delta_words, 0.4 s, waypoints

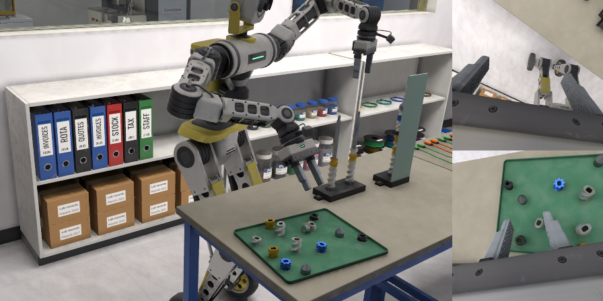R 271 605 1346, 44 76 -47, -73 0 -68, 46. L 522 409 1929, 0 100 0, -56 0 -83, 110. Base. Camera 741, 2 36 93, 100 -4 0

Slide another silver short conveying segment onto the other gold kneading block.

R left 8 down 4 near 19 tipaway 15 cw 20 tipleft 10 close 1 L right 0
